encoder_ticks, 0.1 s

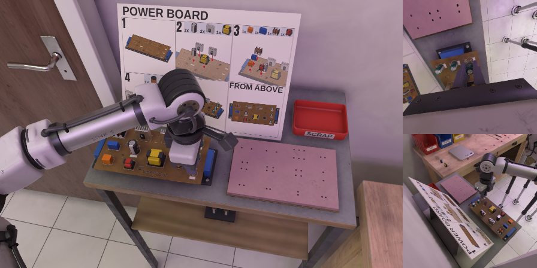R joints -75 97 82 114 -100 -94 32, 663 130 72, 0 0 -100, -95 -31 0, 15. Torso joints 610. Camera 376 -95 675, 49 33 -80, 49 -87 -6
1196,3156,2978,3346,909,974,2409,15,610

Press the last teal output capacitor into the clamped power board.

1196,3144,2991,3349,925,981,2409,8,610
